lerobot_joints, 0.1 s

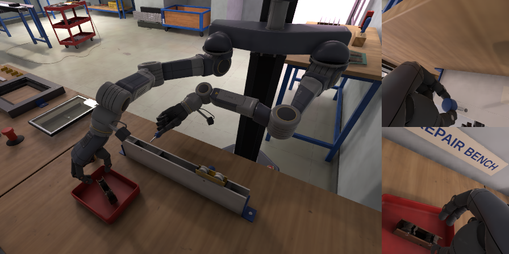R joints 41 94 -75 48 58 -75 41, 688 -414 95, 0 0 -100, 83 -55 0, 38, tips 15 20 124, 24 74 125, 6 73 125, -10 40 65, -22 39 59. L joints -29 78 -84 72 14 -63 -55, 461 -326 82, 97 -24 4, 14 69 71, 7, tips 15 -32 124, 16 -63 125, 7 -45 63, -10 -43 56, -22 -42 51. Torso joints 415. Base. Camera 934 -25 575, -71 -27 -65, -33 94 -2
{"right_j1.pos": 40.6, "right_j2.pos": 93.7, "right_j3.pos": -74.6, "right_j4.pos": 48.5, "right_j5.pos": 58.2, "right_j6.pos": -75.3, "right_j7.pos": 41.0, "right_grip.pos": 40, "right_thumb_x.pos": 14.8, "right_thumb_y.pos": 20.2, "right_thumb_z.pos": 124.5, "right_index_x.pos": 24.2, "right_index_y.pos": 73.7, "right_index_z.pos": 125.2, "right_middle_x.pos": 6.0, "right_middle_y.pos": 73.1, "right_middle_z.pos": 125.5, "right_ring_x.pos": -9.8, "right_ring_y.pos": 40.3, "right_ring_z.pos": 64.8, "right_little_x.pos": -21.7, "right_little_y.pos": 39.3, "right_little_z.pos": 58.9, "left_j1.pos": -29.4, "left_j2.pos": 77.7, "left_j3.pos": -83.5, "left_j4.pos": 72.1, "left_j5.pos": 13.9, "left_j6.pos": -62.9, "left_j7.pos": -55.1, "left_grip.pos": 7, "left_thumb_x.pos": 15.0, "left_thumb_y.pos": -32.0, "left_thumb_z.pos": 124.1, "left_index_x.pos": 15.5, "left_index_y.pos": -62.7, "left_index_z.pos": 125.3, "left_middle_x.pos": 6.6, "left_middle_y.pos": -44.9, "left_middle_z.pos": 63.0, "left_ring_x.pos": -9.9, "left_ring_y.pos": -42.5, "left_ring_z.pos": 55.8, "left_little_x.pos": -21.7, "left_little_y.pos": -41.8, "left_little_z.pos": 50.8, "t1.pos": 415.5, "forward.pos": 0.0, "left.pos": 0.0, "turn_left.pos": 0.0}

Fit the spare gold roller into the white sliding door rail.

{"right_j1.pos": 47.4, "right_j2.pos": 93.9, "right_j3.pos": -75.3, "right_j4.pos": 53.7, "right_j5.pos": 59.3, "right_j6.pos": -76.4, "right_j7.pos": 42.9, "right_grip.pos": 40, "right_thumb_x.pos": 14.9, "right_thumb_y.pos": 20.2, "right_thumb_z.pos": 124.5, "right_index_x.pos": 24.1, "right_index_y.pos": 74.4, "right_index_z.pos": 125.1, "right_middle_x.pos": 5.9, "right_middle_y.pos": 73.0, "right_middle_z.pos": 125.5, "right_ring_x.pos": -9.8, "right_ring_y.pos": 40.3, "right_ring_z.pos": 66.1, "right_little_x.pos": -21.5, "right_little_y.pos": 39.4, "right_little_z.pos": 59.3, "left_j1.pos": -29.5, "left_j2.pos": 77.3, "left_j3.pos": -83.8, "left_j4.pos": 71.9, "left_j5.pos": 13.4, "left_j6.pos": -62.7, "left_j7.pos": -54.8, "left_grip.pos": 0, "left_thumb_x.pos": 16.9, "left_thumb_y.pos": -48.2, "left_thumb_z.pos": 119.0, "left_index_x.pos": 18.2, "left_index_y.pos": -45.9, "left_index_z.pos": 119.4, "left_middle_x.pos": 6.6, "left_middle_y.pos": -44.4, "left_middle_z.pos": 63.7, "left_ring_x.pos": -10.2, "left_ring_y.pos": -42.4, "left_ring_z.pos": 55.9, "left_little_x.pos": -21.3, "left_little_y.pos": -41.8, "left_little_z.pos": 50.7, "t1.pos": 419.5, "forward.pos": -0.1, "left.pos": 0.1, "turn_left.pos": 0.0}
